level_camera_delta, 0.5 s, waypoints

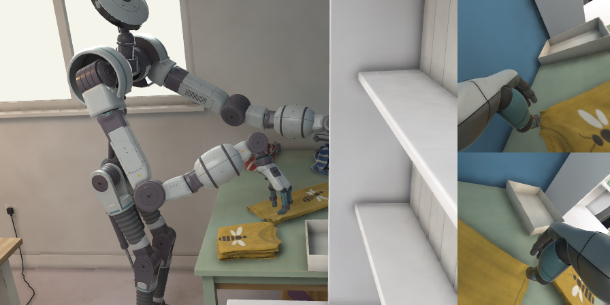R 134 826 1592, -6 99 10, 53 11 -84, 31, tips 22 32 153, 29 84 155, 6 84 154. L 455 827 1772, 5 99 -10, -50 11 86, 32, tips 21 -32 153, 30 -84 154, 6 -84 154. Base. Camera 1685, -2 35 94, 100 7 0

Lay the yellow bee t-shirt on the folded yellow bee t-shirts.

R460424486483453484500t500499501i500500500m500500500 L439425562497481498499t500500500i500500500m500500500 B500500500
